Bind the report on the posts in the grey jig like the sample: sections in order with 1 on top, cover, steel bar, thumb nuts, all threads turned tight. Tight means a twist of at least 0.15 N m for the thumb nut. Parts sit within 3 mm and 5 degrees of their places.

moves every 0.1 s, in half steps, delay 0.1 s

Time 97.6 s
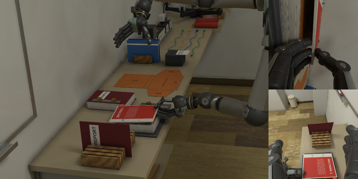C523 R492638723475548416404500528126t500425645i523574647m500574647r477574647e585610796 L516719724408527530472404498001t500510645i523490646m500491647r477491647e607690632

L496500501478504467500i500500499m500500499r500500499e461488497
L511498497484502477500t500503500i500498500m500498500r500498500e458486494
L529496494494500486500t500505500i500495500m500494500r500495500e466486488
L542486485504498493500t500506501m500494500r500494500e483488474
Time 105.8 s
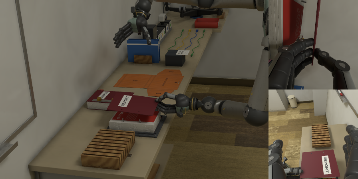C523 R492638723476548416404500528126t500425645i523574647m500574647r477574647e585610796 L517710722404500528495401484000t500508644i523494646m500494646r477494646e608691634

L499512496506502481500
L497514495507502477500
L497514495507502477500
L499514498504502485500
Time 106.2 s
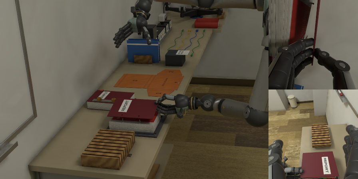C523 R492638723476548416404500528126t500425645i523574647m500574647r477574647e585610796 L517713721405510529483403481000t500508644i523494646m500494646r477494646e608691631

L501514498
L502516499
L502516499
L502510499
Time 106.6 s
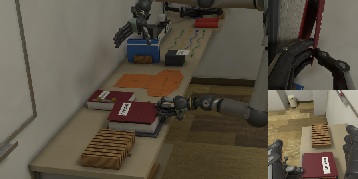C523 R492638723476548416404500528126t500425645i523574647m500574647r477574647e585610796 L516716721406516531477405479000t500508644i523495646m500494646r477493646e608691630

hold
Li500515491r500519490
hold
hold
L504500501
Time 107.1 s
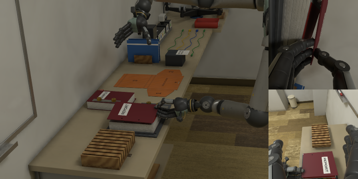C523 R492638723476548416404500528126t500425645i523574647m500574647r477574647e585610796 L516718721406516531477405480000t500508644i523496646m500494646r477492647e608691630

L507500504502502501500
L511500505500504500500
L511500505
hold
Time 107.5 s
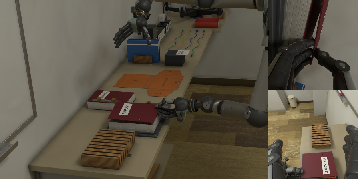C523 R492638723476548416404500528126t500425645i523574647m500574647r477574647e585610796 L517718722407516532477405481000t500508644i523496645m500494646r477492647e608691630

Lt500472483i500514493r500520490
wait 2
L502498501502502501500
L502500501
L500500500500502500500
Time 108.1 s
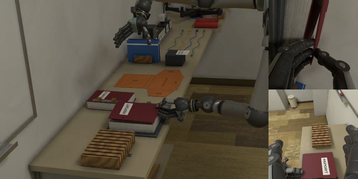C523 R492638723476548416404500528126t500425645i523574647m500574647r477574647e585610796 L518718722407516533477405480000t500508644i523495646m500494646r477492646e608691630

hold
L502498499500502500500
hold
hold
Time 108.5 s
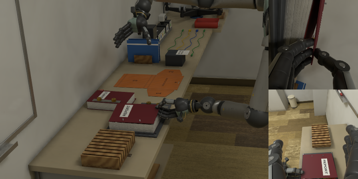C523 R492638723476548416404500528126t500425645i523574647m500574647r477574647e585610796 L518719723407516534477405481000t500508644i523495646m500494646r477493646e608690629

L502498501
L502498501498500499500t500478488i500512495m500514494r500515493
L499496502486502490500t500492497i500504498m500505498r500505498
L499494504475502478500t500501500i500499500m500499500r500499500
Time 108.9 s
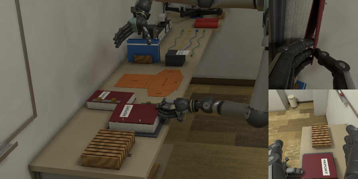C523 R492638723476548416404500528126t500425645i523574647m500574647r477574647e585610796 L518719723408518534475405483000t500508644i523495646m500494647r477493646e608690629

L497494503470502473500
L499494504470504473500t500501499
L505494506474504476500i500500499m500500499r500500499e470490510
L512494501478502481500t500503499i500498499m500498499r500498499e466488509
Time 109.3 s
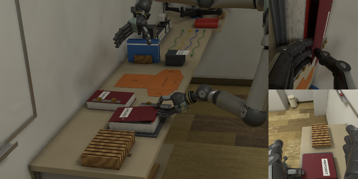C523 R492638723476548416404500528126t500425645i523574647m500574647r477574647e585610796 L517718724414542530457410504001t500510645i523493646m500492647r477491647e604689629

L529492494491500489500t500507500i500492500m500492499r500494499e474490495
L544486486506500495500t500508500i500491500m500492500r500494500e497496476
L549474475520500497500t500505500i500493500m500495500
L551468461532498497500t500502500i500497500
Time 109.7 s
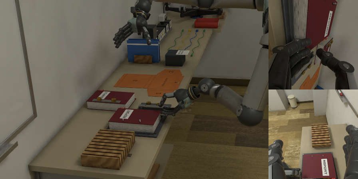C523 R492638723476548416404500528126t500425645i523574647m500574647r477574647e585611796 L524717722418549529451413507013t500516644i523486646m500485646r477486646e600688627

L557472442544496498500
L564480429552494499500i500501500
L571486421556494500500e565464386
L570488416556494500500e564456394
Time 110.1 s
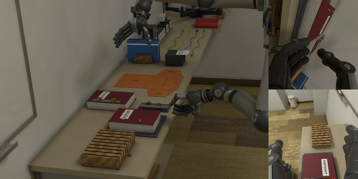C523 R492638723476548416404500528126t500425645i523574647m500574647r477574647e585610796 L537711709418539541449417476015t500518644i523484646m500485646r477485646e609685608

L569488414557492498500e555450406
L565486413557488498500e546448422
L564484410555486497500
L562484408553486497500
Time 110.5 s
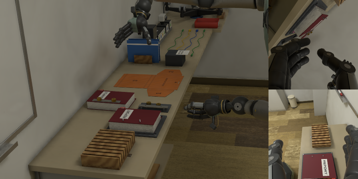C523 R492638722476549416404500528126t500425645i523574647m500574647r477574647e585610795 L551708690415521548451437440015t500518644i523485646m500485646r477485646e622674587

L560482407553486497500
L556482414551486498500
L537488446532490499500
hold
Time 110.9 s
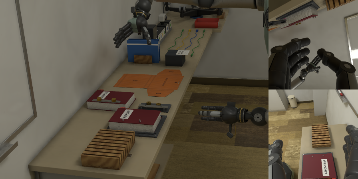C523 R492638722476549416404500528126t500425645i523574647m500574647r477574647e585610795 L563704671411507545456465417015t500518644i523485646m500485646r477485646e631663576

hold
hold
hold
hold
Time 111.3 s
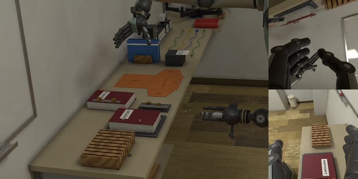C523 R492638723476549416404500528126t500425645i523574647m500574647r477574647e585610795 L563704671410506544457466416015t500518644i523485646m500485646r477485646e632663575

hold
hold
hold
B502502500
B508509500
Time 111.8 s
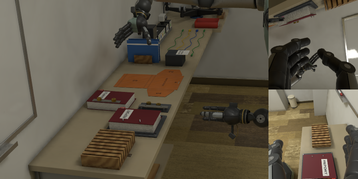C523 R492638722476549416404500528126t500425645i523574647m500574647r477574647e585610795 L563704671410506544457466416015t500518644i523485646m500485646r477485646e632663575

L502500501 B517519499
B526528499
B533536499
B538542499
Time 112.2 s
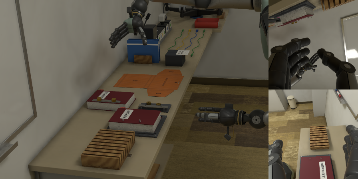C523 R485637719475548416404500528126t500425645i523574647m500574647r477574647e576610790 L556704667410506544457466416015t500518644i523485646m500485646r477485646e624663571

B541546498
B542547498
B541545498
B538541498
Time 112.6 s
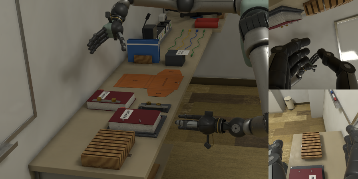C523 R462638705475549416404500529126t500425645i523574647m500574647r477574647e555610777 L532704652411506544456466417015t500518644i523485646m500485646r477485646e601663557

B534537498
B528531499
B519521500
B510511500
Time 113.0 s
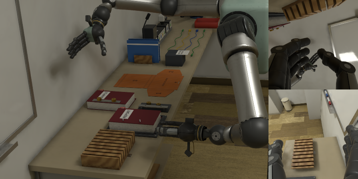C523 R443638694475549416404500529126t500425645i523574647m500574647r477574647e537610766 L513704641411506545456466417015t500518644i523485646m500485646r477485646e582663545

hold
hold
hold
hold
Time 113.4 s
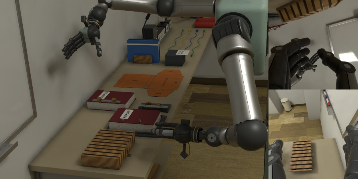C523 R441637692474548416404500529126t500425645i523574647m500574647r477574647e534611765 L511704640411506545456466417015t500518644i523485646m500485646r477485646e579663543

hold
hold
hold
hold
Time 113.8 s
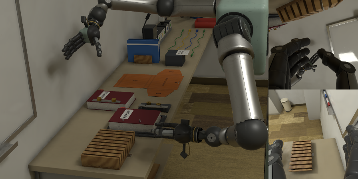C523 R440638692475549416404500529126t500425645i523574647m500574647r477574647e533610764 L510704639411506545456466417015t500518644i523485646m500485646r477485646e578663543

hold
hold
R533530530512482508500t500503500i500497500m500497500r500497500
R562560560525466514500t500506500i500494500m500494500r500494500
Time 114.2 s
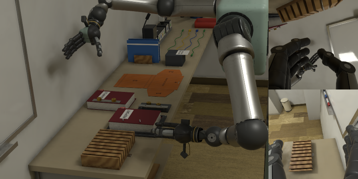C523 R440638692474548416404500529126t500425645i523574647m500574647r477574647e533610764 L510704639411506545456466417015t500518644i523485646m500485646r477485646e578663543

R574568576530460517500t500509500i500491500m500491500r500491500
R576570576530458517500t500511500i500490500m500490500r500490500
R575568572531458515500t500510500i500489500m500489500r500489500e516462523
R575570570533458516500t500508500i500489500m500489500r500489500e519464526
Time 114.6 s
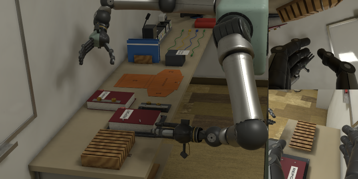C523 R455652707490563423401486501114t500433645i523564647m500564647r477564647e537606770 L510704639411506545456466417015t500518644i523485646m500485646r477485646e578663543

R575570572532458518500t500506499i500489499m500489499r500489499e521474527
R574570569531458515500t500506500i500489500m500489500r500489500e519478526
R575572572531458515500t500506500i500489500m500489500r500489500
R574572569531458515500t500507499i500489500m500489500r500489500
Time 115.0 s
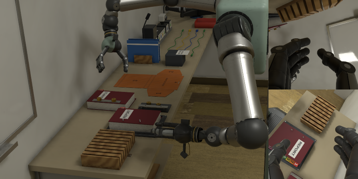C523 R471668722504579439409478465092t500442645i523551646m500551647r477551647e542600777 L510704639411506545456466417015t500518644i523485646m500485646r477485646e578663544

R574568569531458515500t500509499i500488500m500488500r500488500
R575570570532458518500t500509500i500488500m500488500r500488500
R575570570530460517500t500510500i500488500m500488500r500488500
R575570570531460515500t500510500i500490500m500490500r500490500
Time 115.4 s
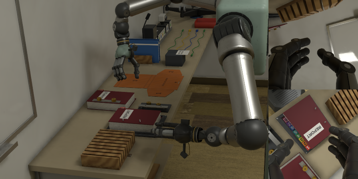C523 R485683737509590458425479438074t500448645i523540647m500540647r477540647e550599785 L510704639411506545456466417015t500518644i523485646m500485646r477485646e578663543

R575572570533460516500t500510500i500495500m500495500r500495500e539500532
R574572569530460517500t500510500i500496500m500496500r500496500e541506531
R570572566530458517500t500511500e544522534
R564574558529462515500t500504500i500499500m500499500r500499500e534528525
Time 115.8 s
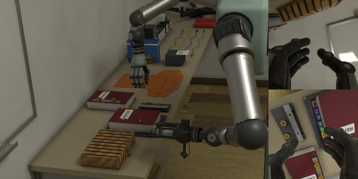C523 R503701754506599486454490412053t500460645i523530647m500530647r477530647e560600794 L510704639411506545456466417015t500518644i523485646m500485646r477485646e578663543

R543580538518476509500t500508499i500495499m500495499r500495499e517530513
R522580519507492504500t500501500i500499500m500499500r500499500
R507550506t500505500
Rt500507499i500498500m500498500r500498500
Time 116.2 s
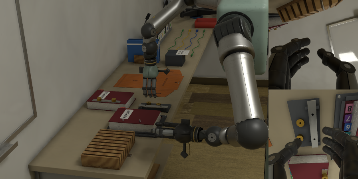C523 R512718764500600500472500404042t500467645i523526646m500526646r477526646e564607797 L511704640411506545456466417015t500518644i523485646m500485646r477485646e578663543

Rt500517496i500493498m500493498r500493498
Rt500502500i500501500m500501500r500501500
hold
hold
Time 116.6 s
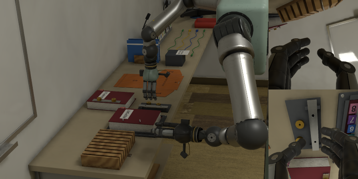C523 R512720764500600500471500404029t500477643i523523646m500523646r477523646e564608797 L510704639411506545456466417015t500518644i523485646m500485646r477485646e578663543

Rt500496501
R499500498
hold
hold
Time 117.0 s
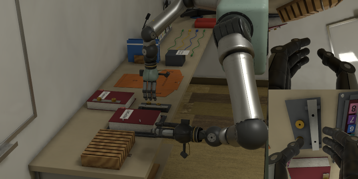C523 R512720764500600500471500404039t500471645i523527647m500527647r477527647e564608797 L510704640411506545456466417015t500518644i523485646m500485646r477485646e578663544

hold
R501532498t500504500i500497500m500497500r500497500
R499564496t500502500i500499500m500499500r500499500
R501564498t500507498i500497499m500497499r500497499
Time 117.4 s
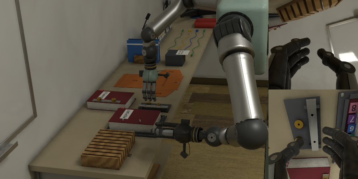C523 R512723763500600500471500404038t500471645i523527647m500527647r477527647e563609796 L510704639411506545456466417015t500518644i523485646m500485646r477485646e578663544

R500544500t500502500i500498500m500498500r500498500
R502522499t500503499
R502504499t500507499i500496500m500496500r500496500
Rt500499500i500501500m500501500r500501500
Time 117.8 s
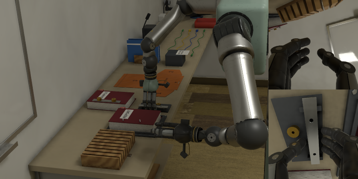C523 R512733763500600500471500404032t500475644i523525646m500525646r477525646e561616794 L510704640411506545456466417015t500518644i523485646m500485646r477485646e578663543

Rt500503500i500498500m500498500r500498500
Rt500499501
Rt500503501i500495500m500495500r500495500
Rt500503501
Rt500504500i500496500m500496500r500496500
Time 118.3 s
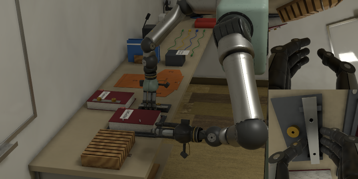C523 R512733763500600500471500404027t500478644i523522646m500522646r477522646e561616794 L510704640411506545456466417015t500518644i523485646m500485646r477485646e578663543

Rt500505500i500496500m500496500r500496500
Ri500496500m500496500r500496500
Rt500499500i500496500m500495500r500499500
Rt500504498i500499499m500499499r500498499
Rt500510496i500497498m500497498r500497498
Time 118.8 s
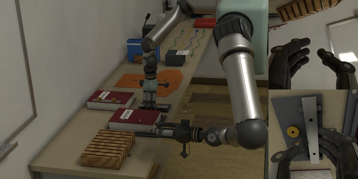C523 R512733763500600500471500404020t500480645i523517647m500517647r477518647e561616794 L510704639411506545456466417015t500518644i523485646m500485646r477485646e578663543

Rt500515494i500496498m500496498r500495498
Rt500513495m500495498
Ri500494498m500494498r500494498
Rt500511496
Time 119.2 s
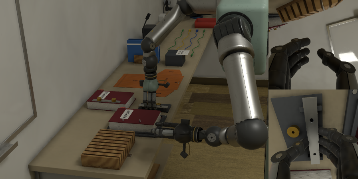C523 R512733763500600500471500404018t500483644i523518646m500518646r477518646e561616794 L510704640411506545456466417015t500518644i523485646m500485646r477485646e578663543

hold
R501494498
R501472496
R499446489
R494430477e492460498
R485428464
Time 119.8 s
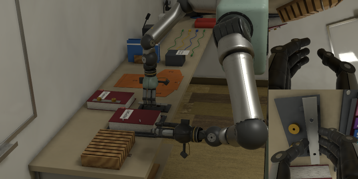C523 R511728762500600500471500404018t500483644i523518646m500518646r477518646e562613795 L510704640411506545456466417015t500518644i523485646m500485646r477485646e578663543

R473448444
R464474425
R454490414
R453496411e431504436
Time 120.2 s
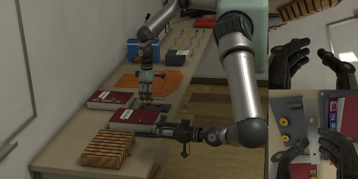C523 R505717751499600500471500404018t500483644i523518646m500518646r477518646e555608790 L510704640411506545456466417015t500518644i523485646m500485646r477485646e579662544

R452498407
R454498409
R454498409
R457500412498500499500
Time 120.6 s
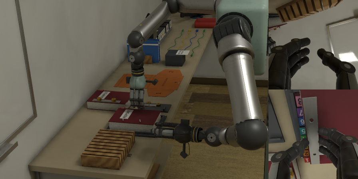C523 R496717734500600500471500404018t500483644i523518646m500518646r477518646e541609776 L510704639411506545456466417015t500518644i523485646m500485646r477485646e578663543

R465502421
R473504434e470506439
R488502463
hold
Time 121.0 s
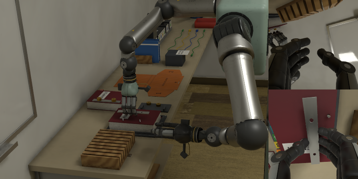C523 R486718714500600500471500404018t500483644i523518646m500518646r477518646e532612760 L510704639411506545456466417015t500518644i523485646m500485646r477485646e578663543

R503498503
hold
R502498501
hold
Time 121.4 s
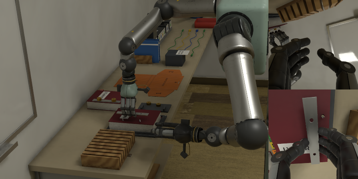C523 R485718713500600500471500404018t500483644i523518646m500518646r477518646e531612759 L510704639411506545456466417015t500518644i523485646m500485646r477485646e578663544

R500500492
R496504478
R493508473
R496508478
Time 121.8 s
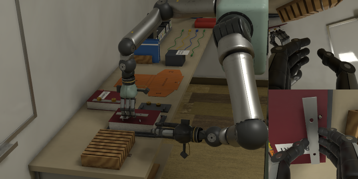C523 R485718711500600500471500404018t500483644i523518646m500518646r477518646e530613757 L510704639411506545456466417015t500518644i523485646m500485646r477485646e578663544

R498508487
R501508496
R502508501
R502510501
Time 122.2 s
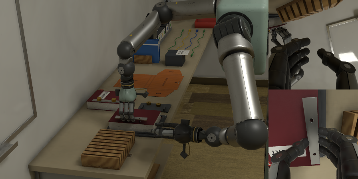C523 R484721707500600500471500404018t500483644i523518646m500518646r477518646e529615754 L510704639411506545456466417015t500518644i523485646m500485646r477485646e578663544

R502508501
hold
hold
Rt500508498i500495499m500495499r500495499
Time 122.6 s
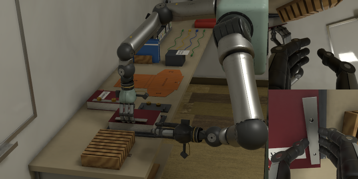C523 R484722707500600500471500404018t500483644i523518646m500518646r477518646e529616753 L510704639411506545456466417015t500518644i523485646m500485646r477485646e578663544

Rt500503500i500498500m500498500r500498500
Rt500499500i500501500m500501500r500501500
R504502501
Rt500499500i500501500m500501500r500501500
Rt500498500i500501500m500501500r500501500
Rt500497500i500502500m500502500r500502500
hold
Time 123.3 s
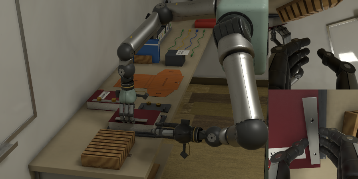C523 R484722707500600500471500404020t500482644i523519646m500519647r477519646e529616753 L510704639411506545456466417015t500518644i523485646m500485646r477485646e578663544

Rt500496501
Rt500496501
R503496503t500496501
R505478506t500490501i500504500m500504500r500504500
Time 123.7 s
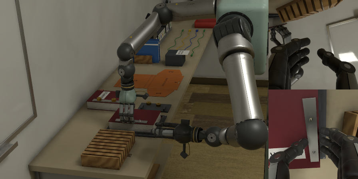C523 R484722707500600500471500404023t500480644i523521646m500521646r477521646e529616753 L510704639411506545456466417015t500518644i523485646m500485646r477485646e578663544

R508458515
R526462545500502500500t500495500i500504500m500504500r500504500
R547482580500504500500t500498500e535480579
R560494603500506500500e550484594
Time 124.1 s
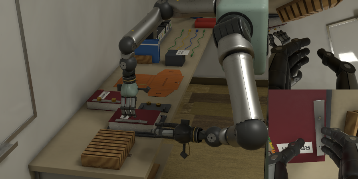C523 R487716713500600500470500404035t500472645i523525646m500525647r477525646e531612759 L510704639411506545456466417015t500518644i523485646m500485646r477485646e578663544

R562498610i500501500m500501500r500501500e560488595
R560498607500504500500e564490587
R564500608500506500500e571490585
R563500606500506500500
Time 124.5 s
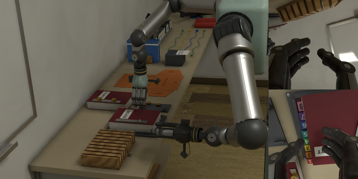C523 R501716737500600500467500406036t500472645i523526647m500526647r477526646e544609780 L510704640411506545456466417015t500518644i523485646m500485646r477485646e578663543

R560500607
R558508600501504498500
R554518595
R545528582502502501500e554506535
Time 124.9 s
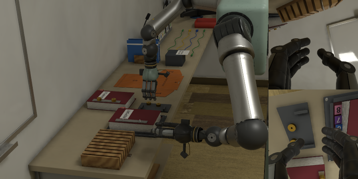C523 R513717759500600500464500407036t500472645i523526647m500526647r477526646e562608796 L510704640411506545456466417015t500518644i523485646m500485646r477485646e578663543

R538534569e545506526 Le498502499
R523522542
hold
hold
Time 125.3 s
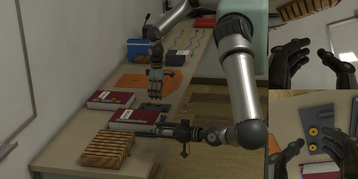C523 R520723771500600500463500407036t500472645i523526647m500526647r477526646e572609801 L510704640411506545456466417015t500518644i523485646m500485646r477485646e578663543

hold
hold
R503528497500510500500t500501500i500498500m500498500r500499500
R503554497500518500500t500502500i500499500m500499500
